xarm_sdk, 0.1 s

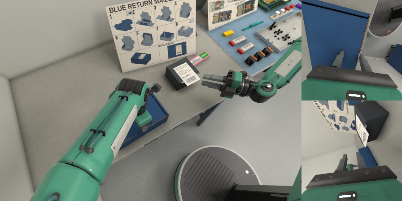R 462 -140 142, 92 36 -14, -17 4 -99, 30. L 550 161 93, -10 2 -99, -96 28 11, 50. Base. Camera 392 295 690, 29 -35 -89, -75 -66 2
right.set_servo_cartesian([462.3, -139.7, 141.9, -98.2, 5.3, -69.3])
right.set_gripper_position(230)
left.set_servo_cartesian([550.1, 160.8, 93.1, 174.0, -0.3, -106.1])
left.set_gripper_position(385)
base.move(0.0, 0.0, 0.0)

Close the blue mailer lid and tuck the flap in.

right.set_servo_cartesian([452.5, -153.8, 124.4, -100.0, 5.5, -77.7])
left.set_servo_cartesian([550.4, 160.8, 86.9, 172.2, -0.1, -106.1])
left.set_gripper_position(384)
base.move(-0.1, 0.2, 0.0)
